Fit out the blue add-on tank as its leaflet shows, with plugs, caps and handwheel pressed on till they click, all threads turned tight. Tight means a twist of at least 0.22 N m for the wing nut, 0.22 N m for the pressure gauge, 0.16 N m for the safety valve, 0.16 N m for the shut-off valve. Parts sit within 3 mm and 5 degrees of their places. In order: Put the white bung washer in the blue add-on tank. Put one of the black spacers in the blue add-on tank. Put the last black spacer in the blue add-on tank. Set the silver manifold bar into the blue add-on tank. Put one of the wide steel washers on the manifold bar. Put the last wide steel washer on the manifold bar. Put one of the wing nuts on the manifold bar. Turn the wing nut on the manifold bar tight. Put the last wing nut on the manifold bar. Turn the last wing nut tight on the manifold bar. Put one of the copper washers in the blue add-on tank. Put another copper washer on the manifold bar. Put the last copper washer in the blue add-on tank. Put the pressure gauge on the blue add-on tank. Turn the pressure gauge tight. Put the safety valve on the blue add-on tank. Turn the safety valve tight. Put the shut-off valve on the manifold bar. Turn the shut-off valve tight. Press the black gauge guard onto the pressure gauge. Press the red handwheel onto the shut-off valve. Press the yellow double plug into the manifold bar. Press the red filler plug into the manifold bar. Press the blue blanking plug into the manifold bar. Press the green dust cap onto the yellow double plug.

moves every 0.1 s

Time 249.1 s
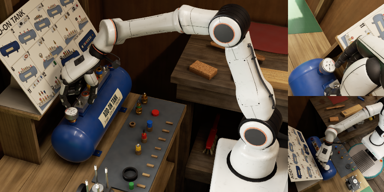C539 R445752553499600499404498472038t521528676i521612678m509562605r486557594l470555585e564656523

R516506501i499501501
R516506496i500496500
R514506490i501491500
R511506485i503488500
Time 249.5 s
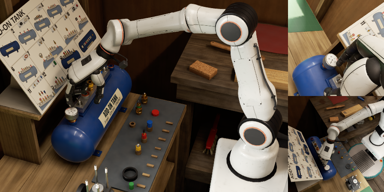C539 R450752553498600500404498473041t521528676i518617678m509562605r486557594l470555585e569654521

R506506482i503487500
R502506482i503487500
R497506484i503490500
R493506486i503491499
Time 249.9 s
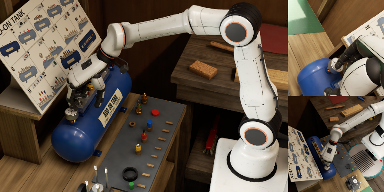C539 R450752547498600500404498474035t521528676i520606678m509562605r486557594l470555585e570653518

R490507489i503493499
R488506494
R488506499i502500501
R489505504i500505502
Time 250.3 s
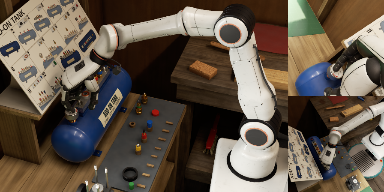C539 R445753545500600500404500473028t521528676i524593676m509562605r486557594l470555585e566655519

R491505510i499510502
R495505514i498513502
R501506515i497514502
R506506514i497513502
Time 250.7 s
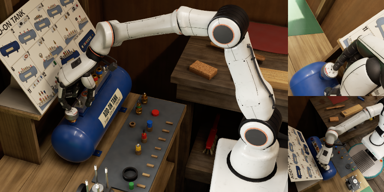C539 R443752550500600499404499472032t521528676i524599677m509562605r486557594l470555585e563657522

R510506513i497512501
R513507509i497510501
R515507504i497506500
R516506499
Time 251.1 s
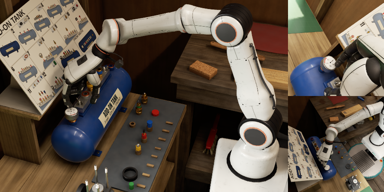C539 R447752553498600499404498472039t521528676i521614679m509562605r486557594l470555585e566656522

R515506494i498496500
R511503491i500492500
R504497491501499497500i502489500
R492493492501496498500i502489499
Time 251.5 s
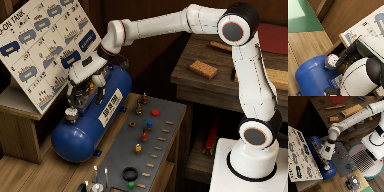C539 R451752551499600500404499473037t521527676i519610678m509562605r486557594l470555585e569654520

R480494490500492499500
R473498487500490499500i501498500
R471500486500490499500
R478503489500493500500
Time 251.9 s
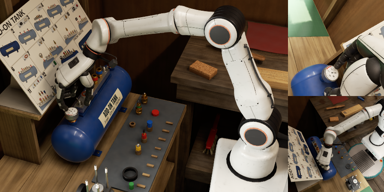C539 R440751547501600500408501460035t521528676i521605678m509562605r486557594l470555585e559658523

R489509494500496501500
R498515497t500501500i500498500
R501516499t501507499i501492499m500500498r500500498l500500498
R501512499t500504500i500495500m499500500r499500500l500500499
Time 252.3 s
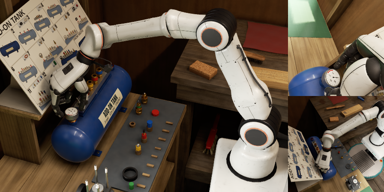C539 R437756545501600500410501457032t521529676i521603678m509562605r486557593l470555585e555661524

Rt500504500i500495500m500500501
Rt500498500i500497500r500500501l500500501
Rt500498500i500495500
R501500499t500503500i500496499
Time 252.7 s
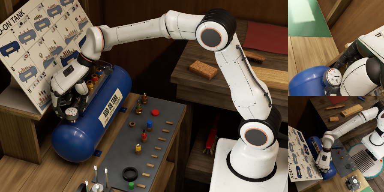C539 R437758545500600500410500457028t522531676i522598678m509562606r486557594l469555585e555661524

Rt501517497i502484496m500500497r500501497l501500497
R501500499t502529493i504472492m500499495r500500496l501501496
Rt503533490i505467489r500500496
Rt502533491i504467489m500500495r500500496l501501496
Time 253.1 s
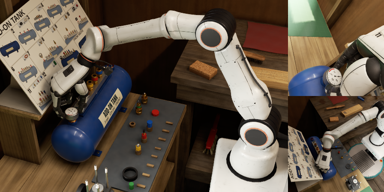C539 R437758545500600500410500457023t522535676i523597678m509561601r486557589l470556581e555661524

Ri504467489m500500495r500500496
R501499499500505500500t503533491r500501496l501501497
R501499499500516500500m500500496r500501496l500501497
R501499499500525500500m500500496r500501496l500501497
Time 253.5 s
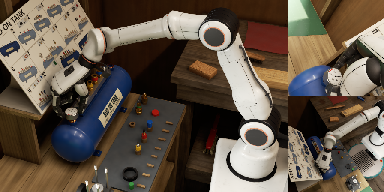C539 R437758545501600499404501472023t521535676i522597678m509561595r486558584l470558576e557660523

R501500499501527501500
R501500498501525501500m500501496r499501497l500501497
R501500498501522500500
R501500498501520500500r499502498l500501498
